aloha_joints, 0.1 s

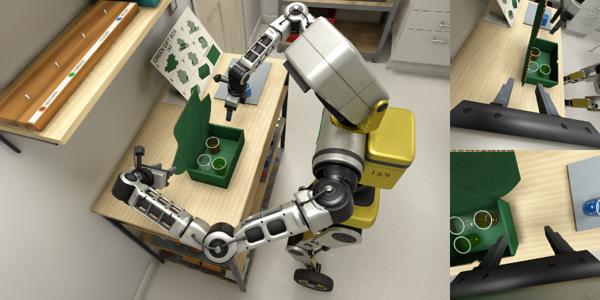R joints 107 45 -113 112 84 -70 68, 460 -180 988, 24 0 -97, -1 -100 -1, 78. L joints 73 35 -46 59 103 -96 -67, 564 187 1082, -1 -71 -71, -100 1 0, 45. Torso joints 449. Base. Camera 120 565 1892, 28 -50 -82, -94 -31 -13
[1.268, 0.608, -0.800, 1.036, 1.791, -1.671, -1.168, 0.41, 1.861, 0.790, -1.968, 1.946, 1.464, -1.218, 1.181, 0.71, 0.449, 0.000, 0.000, 0.000]

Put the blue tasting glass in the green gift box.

[1.269, 0.607, -0.800, 1.036, 1.791, -1.671, -1.168, 0.41, 1.881, 0.969, -1.999, 1.938, 1.468, -1.214, 0.992, 0.71, 0.448, 0.000, 0.000, 0.000]
